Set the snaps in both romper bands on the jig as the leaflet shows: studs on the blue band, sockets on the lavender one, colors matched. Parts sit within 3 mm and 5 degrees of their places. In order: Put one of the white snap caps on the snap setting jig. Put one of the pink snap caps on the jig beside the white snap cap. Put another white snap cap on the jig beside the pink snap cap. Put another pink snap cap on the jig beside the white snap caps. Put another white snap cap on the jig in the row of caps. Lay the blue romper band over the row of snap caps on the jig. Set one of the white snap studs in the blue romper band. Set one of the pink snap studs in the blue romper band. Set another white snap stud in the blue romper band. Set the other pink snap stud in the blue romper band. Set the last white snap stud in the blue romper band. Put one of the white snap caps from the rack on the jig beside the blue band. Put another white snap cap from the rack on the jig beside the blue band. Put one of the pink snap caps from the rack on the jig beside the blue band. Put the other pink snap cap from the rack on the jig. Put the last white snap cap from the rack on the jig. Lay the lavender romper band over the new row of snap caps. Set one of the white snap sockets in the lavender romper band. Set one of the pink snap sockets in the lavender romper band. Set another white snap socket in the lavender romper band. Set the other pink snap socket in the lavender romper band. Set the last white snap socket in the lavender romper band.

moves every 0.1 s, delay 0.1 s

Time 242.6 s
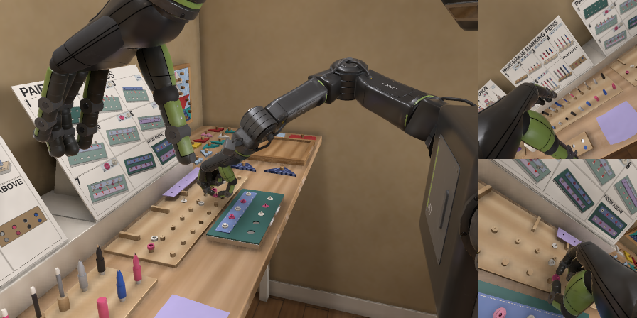C520 R489598458499600500414499551003t517534606i518558608m506544566r490542559l479541553e571531489 L475525335500600500594500466096t515512623i521394624m504394625r487393622l472396602e545493268

R523500479500515500500
R523499479500515499500e487492489
R524498478499515499500
R524498478500515499500
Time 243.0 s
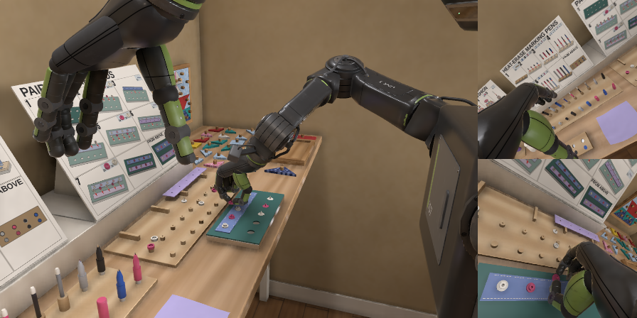C520 R498598448499600500428499569003t517534606i518558608m506544566r490542559l479541553e566528486 L475525335500600500594500466096t515512623i521394624m504394625r487393622l472396602e545493268

R523499478500515499500
R522502479500515499500
R520505482500515500500
R514506488500511500500
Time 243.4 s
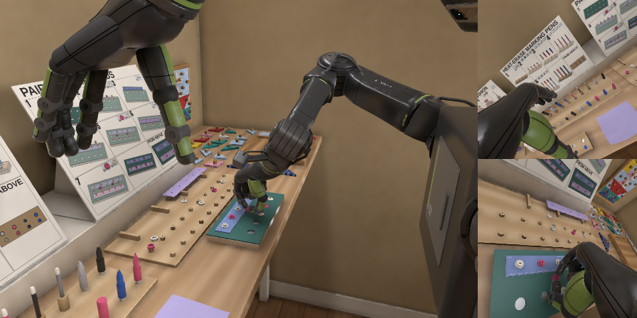C520 R508598439500600500445500584003t517534606i518558608m506544566r490542559l479541553e559527480 L475525335500600500594500466096t515512623i521394624m504394625r487393622l472396602e545493268

R508506494499506499500
R504504498
R502501500
R501499500500500500500
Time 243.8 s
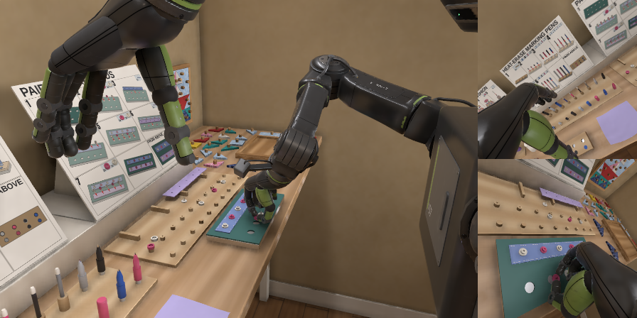C520 R512601435500600500455500589003t517534606i518558608m506544566r490542559l479541553e555528477 L475525335500600500594500466096t515512623i521394624m504394625r487393622l472396602e545493268

hold
hold
R500502500
R500504500
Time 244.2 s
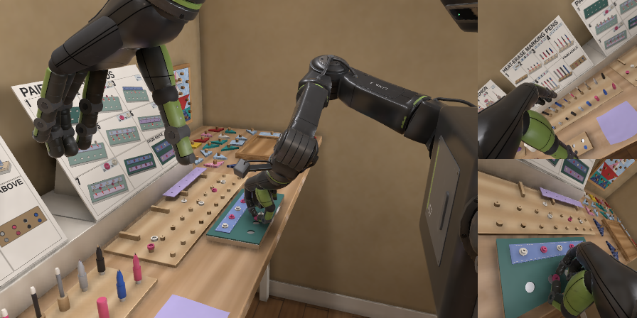C520 R512601435500600500455500589003t517534606i518558608m506544566r490542559l479541553e555528477 L475525335500600500594500466096t515512623i521394624m504394625r487393622l472396602e545493268

R500505500
R500504500
hold
hold
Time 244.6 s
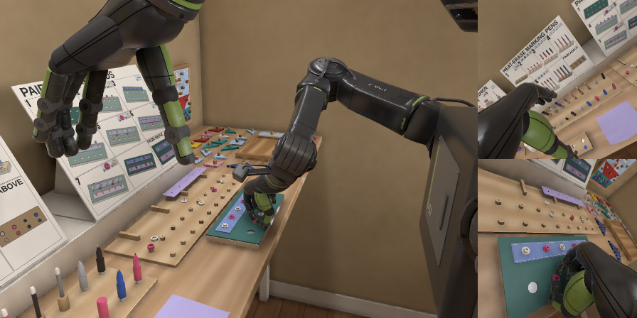C520 R512603435500600500455500589003t517533607i518558608m506544566r490542559l479541553e554529477 L475525335500600500594500466096t515512623i521394624m504394625r487393622l472396602e545493268

hold
Rt500501500i500499500
Rt500499500i500501500
Rt500496500i500503500
R501500500i500504500
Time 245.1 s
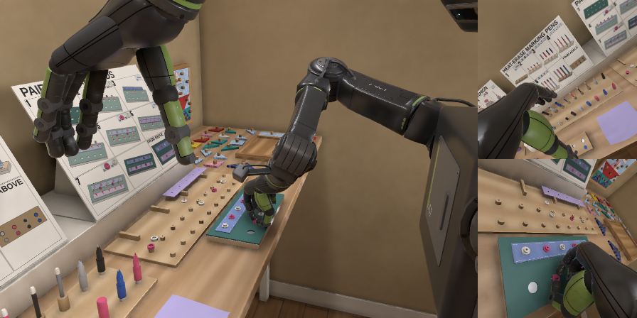C520 R512603435500600500455500589003t517533607i518558607m506544566r490542559l479541553e554529477 L475525335500600500594500466096t515512623i521394624m504394625r487393622l472396602e545493268

Rt500498500
hold
Ri499501500
R501499500
R501497500
R501494500i499501501
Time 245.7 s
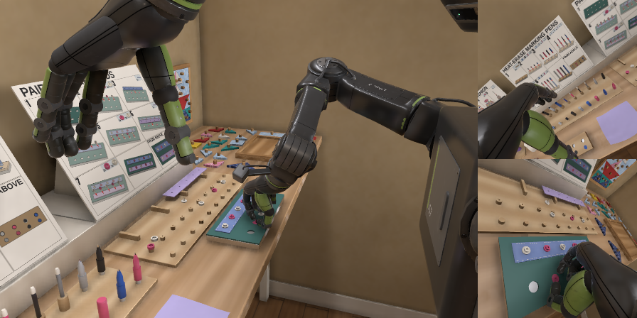C520 R512603434500600500455500589008t517530606i518562607m506544566r490542559l479541553e554529477 L475525335500600500594500466096t515512623i521394624m504394625r487393622l472396602e545493268

R501491501i500501501m500499503r500500502l500500502
R501490501m500499505r500498503l500498503
Rm500500506r500498504
Rm500500505r500498503l500499504
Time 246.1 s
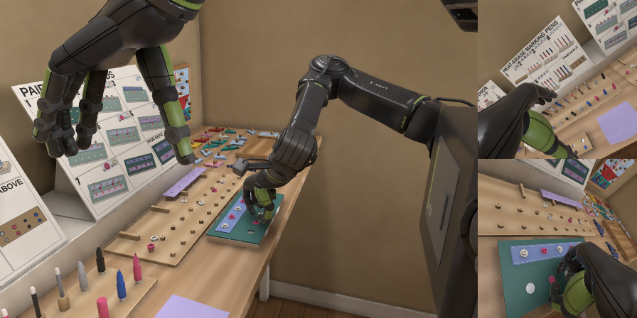C520 R512600434500600500455500589008t517530607i518563608m506543569r490541562l478540556e555528477 L475525335500600500594500466096t515512623i521394624m504394625r487393622l472396602e545493268

Rr500500502
Rm500500502r500500502
R501499500r500500502
hold
R498497502500502501500l501500501
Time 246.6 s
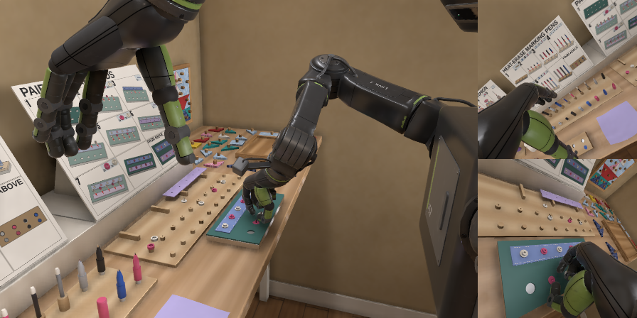C520 R511600434500600500455500589008t517530607i518563608m506543574r490540565l478539559e555528477 L475525335500600500594500466096t515512623i521394624m504394625r487393622l472396602e545493268

R494495506500505501500
R488494510500509500500
R480497515500513500500
R475499517500515500500
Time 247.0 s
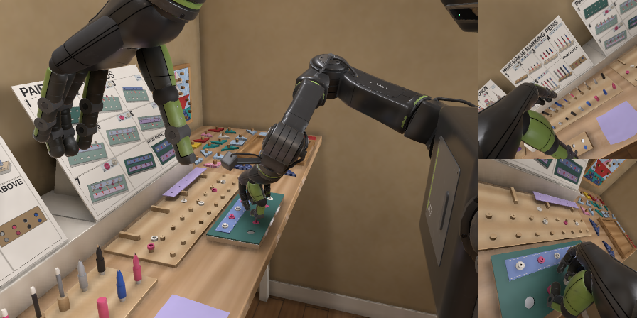C520 R507598438500600500464500593008t517530607i518563608m506543574r490540566l479539560e555527476 L475525335500600500594500466096t515512623i521394624m504394625r487393622l472396602e545493268

R475500518500516500500
R475499519500517500500
R474498519501517500500
R474498518501516501500
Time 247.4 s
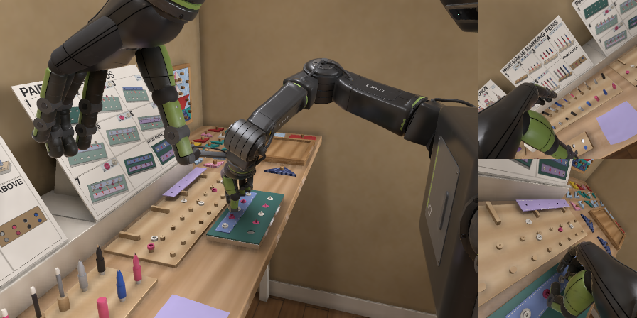C520 R496599446500600500489500599008t517530607i518563608m506543574r490540566l479539560e551530473 L475525335500600500594500466096t515512623i521394624m504394625r487393622l472396602e545493268

R475499518500516501500
R475499518500517501500
R474499518500517501500
R474499518501516501500
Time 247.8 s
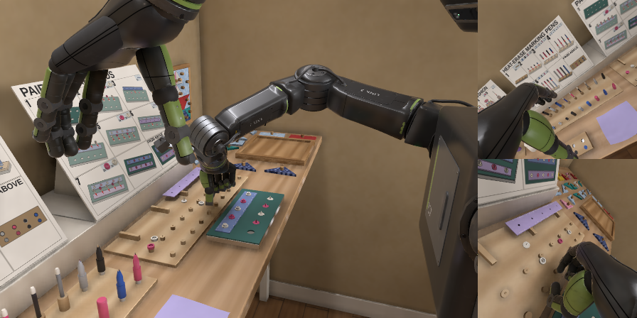C520 R484599453500600500514500599008t517530607i518563608m506543574r490540566l479539560e545533467 L475525335500600500594500466096t515512623i521394624m504394625r487393622l472396602e545493268

R473499519501516500500
R475500518500515500500
R477502516500514501500
R481503514501512501500
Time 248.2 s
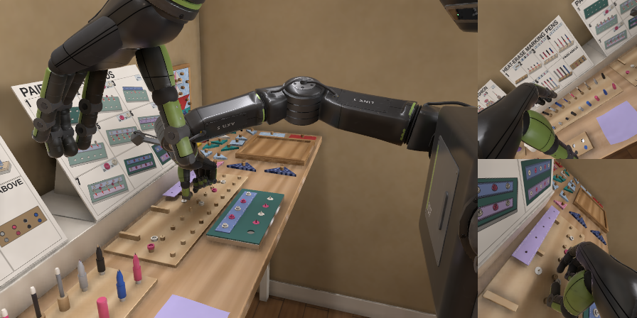C520 R472599461501600500537500593008t517530607i518563608m506543574r490540566l479539560e537538457 L475525335500600500594500466096t515512623i521394624m504394625r487393622l472396602e545493268

R489505509501507501500
R496506505501503501500
hold
R501500501
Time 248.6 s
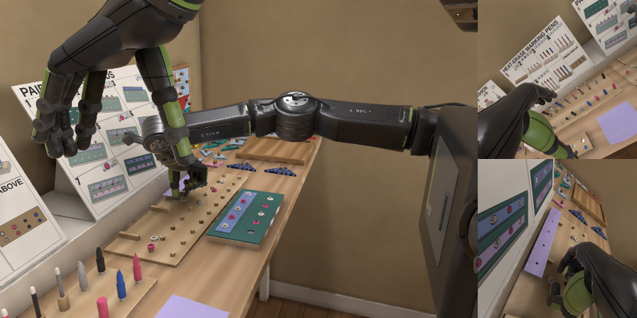C520 R468601464500600500546500589008t517530607i518563608m506543574r490540566l479539560e532544446 L475525334500600500594500466096t515512623i521394624m504394625r487393622l472396602e545493268

hold
hold
R501499500
R500502500
R500504500
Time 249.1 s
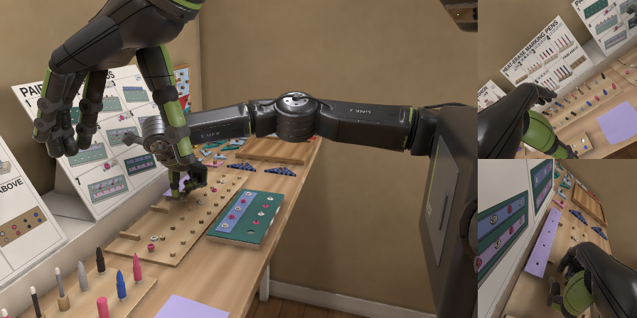C520 R467601464500600501545499589008t517530607i518563608m506543574r490540566l479539560e532545446 L475525335500600500594500466096t515512623i521394624m504394625r487393622l472396602e545493268

R501505500
R501505500
R501506500
R502505500
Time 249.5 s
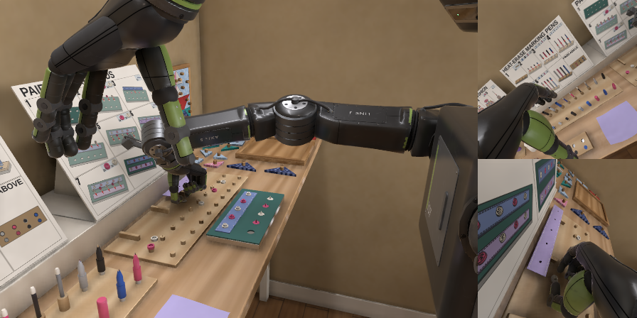C520 R467604464500600501545499589008t517530607i518563608m506543574r490540566l479539560e532546444 L475525335500600500594500466096t515512623i521394624m504394625r487393622l472396602e545493268

R502503500
hold
R501500500
hold
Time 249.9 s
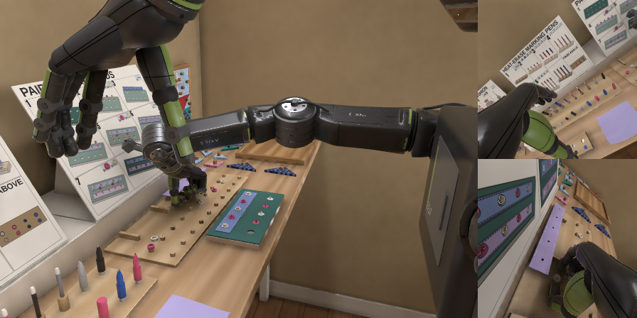C520 R467605464500600501545499589008t517530607i518563608m506543574r490540566l479539560e532547444 L475525335500600500594500466096t515512623i521394624m504394625r487393622l472396602e545493268

hold
Rt500505500i500495500
hold
Ri500495500
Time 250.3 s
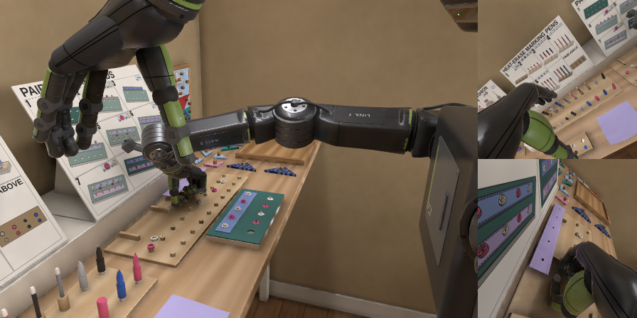C520 R467605464500600501545499589005t517532607i518561608m506543574r490540566l479539560e531547444 L475525335500600500594500466096t515512623i521394624m504394625r487393622l472396602e545493268

Rt500501500
Rt500500499i500498499l500500499
Rt501501498i501497498m500500497r500500497l500500497
Rt501502498i501496498
R502500500m500500497r500500497
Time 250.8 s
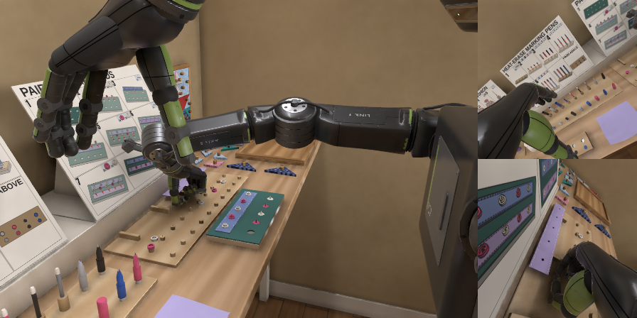C520 R467606464500600501545499589003t517533606i518559607m506543573r490540565l479539559e531547444 L475525335500600500594500466096t515512623i521394624m504394625r487393622l472396602e545493268

Ri500497499m500500497r500500497l500500498
Rm500500497l500500498
Rm500500497r500501498l500501498
hold
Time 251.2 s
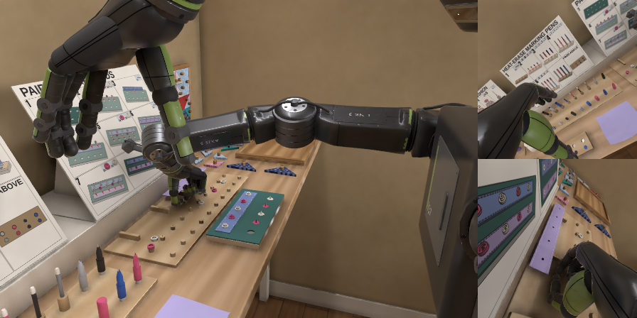C520 R467606464500600501545499589002t518534606i518558607m506544569r490540561l479539556e531547444 L475525335500600500594500466096t515512623i521394624m504394625r487393622l472396602e545493268

hold
Rt499502499m500501499r500501499l500500499
hold
hold
R502496501
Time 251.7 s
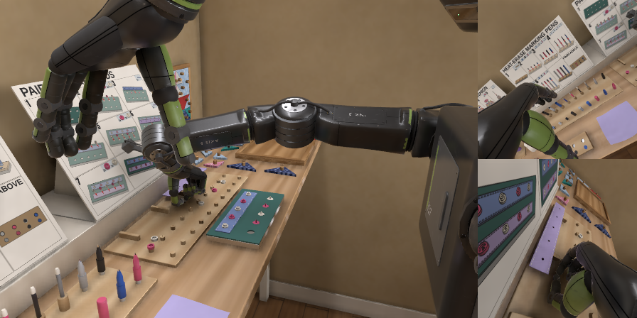C520 R467606464500600501545499589003t518534606i518558607m507544566r490541560l478540554e531547444 L475525335500600500594500466096t515512623i521394624m504394625r487393622l472396602e545493268

R502493501
R501490501
R501489500
R504488497500497500500
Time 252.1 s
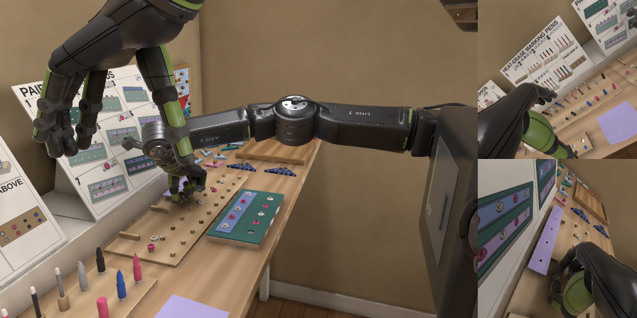C520 R467603464500600501545499589003t517534606i518559608m507544566r490541560l478540554e532546445 L475525335500600500594500466096t515512623i521394624m504394625r487393622l472396602e545493268

R508488494500494500500
R515490489500491500500
R521494482499489500500
R524497480499488500500
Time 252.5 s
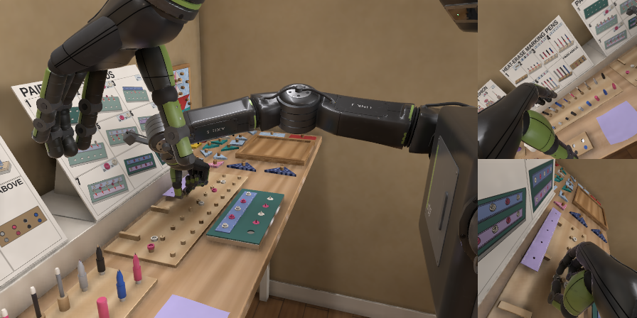C520 R470599461500600501538499593003t517534606i518559608m507544566r490541560l478540554e535540452 L475525335500600500594500466096t515512623i521394624m504394625r487393622l472396602e545493268

R524499479500488500500
R523499479500488500500e510483513
R524499479499488500500
R525498480499489499500
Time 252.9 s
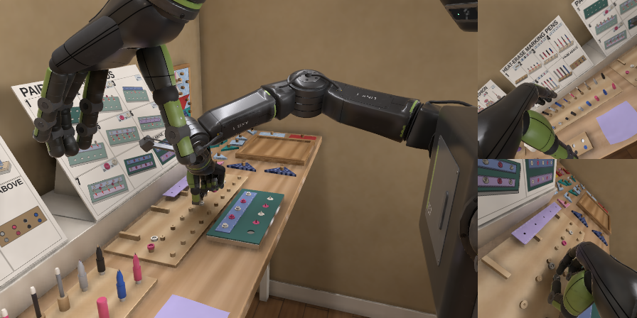C520 R480599451499600501520499598003t517534606i518559608m507544566r490541560l478540554e541533461 L475525335500600500594500466096t515512623i521394624m504394625r487393622l472396602e545493268

R525500480500489499500e508491507
R524499480500488500500
R524499479499488500500
R523498479499489499500
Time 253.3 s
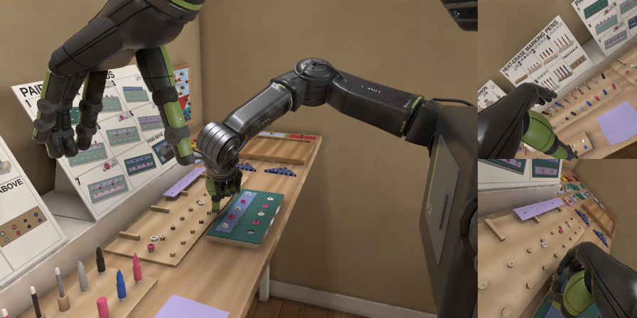C520 R490599442499600501502499600003t517534606i518558608m507544566r490541560l478540554e544529465 L475525335500600500594500466096t515512623i521394624m504394625r487393622l472396602e545493268

R523498480500489499500
R523499480500488500500
R523500480500488500500
R522502480499488499500
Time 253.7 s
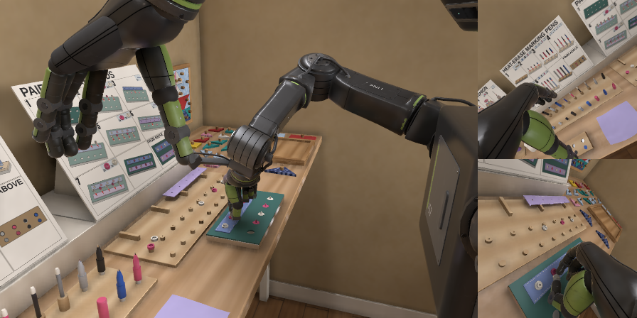C520 R500598433499600500485499599003t517534606i518558608m507544566r490541560l478540554e546526466 L475525335500600500594500466096t515512623i521394624m504394625r487393622l472396602e545493268

R520504482499488499500
R514506488500491500500
R507507494500495500500
R504504498
